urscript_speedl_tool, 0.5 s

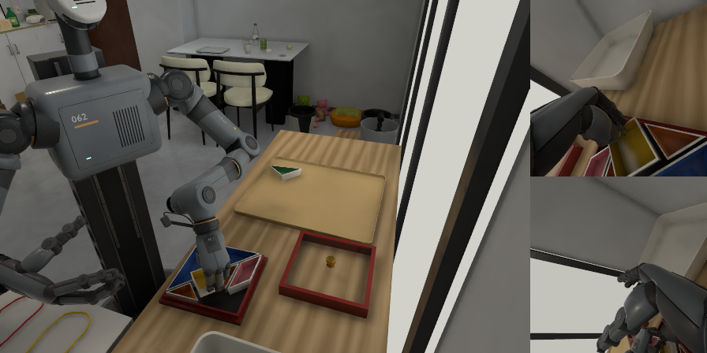R -284 393 407, 76 -17 62, 64 39 -67, 96, tips 17 -13 122, 29 106 123, 6 107 125, -18 107 121. L -150 688 585, -5 100 0, -45 -3 89, 0, tips 17 -41 123, 24 -54 125, 6 -54 124, -14 -43 56. Base. Camera 766, -1 54 84, 100 2 0

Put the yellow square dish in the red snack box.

speedl(in_tool([0.000, 0.000, 0.000, 0.00, 0.00, 0.00]), a=5) # right
rq_move(0) # right
set_thumb([0.000, 0.000, 0.000]) # right
set_index([0.000, 0.000, 0.000]) # right
set_middle([0.000, 0.000, 0.000]) # right
set_ring([0.000, 0.000, 0.000]) # right
speedl(in_tool([-0.002, 0.003, 0.058, 0.00, 0.00, 0.00]), a=5) # left
rq_move(255) # left
set_thumb([0.000, 0.000, 0.000]) # left
set_index([0.000, 0.000, 0.000]) # left
set_middle([0.000, 0.000, 0.000]) # left
set_ring([0.000, 0.000, 0.000]) # left
set_base([0.000, 0.000, 0.000])
